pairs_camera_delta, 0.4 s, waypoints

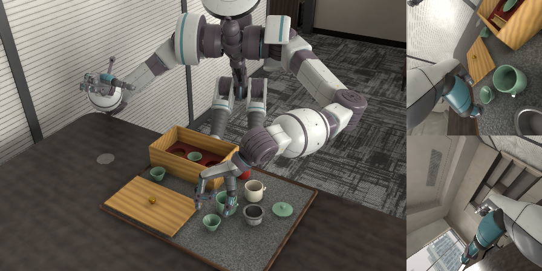R -294 -161 1364, 71 23 -66, -68 3 -73, 119, tips 21 -14 152, 30 130 154, 6 130 155. L 26 219 1277, -15 98 15, 92 20 -34, 44, tips 22 -13 153, 22 -102 155, 9 -54 92. Camera 1760, -4 -83 -55

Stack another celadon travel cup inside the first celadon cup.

R: position x=+0 y=+0 z=+0 | L: position x=+2 y=+36 z=+24 grip=+1 thumb thumb_x=+0 thumb_y=+0 thumb_z=+0 index index_x=+0 index_y=+1 index_z=+0 middle middle_x=+0 middle_y=+0 middle_z=+0
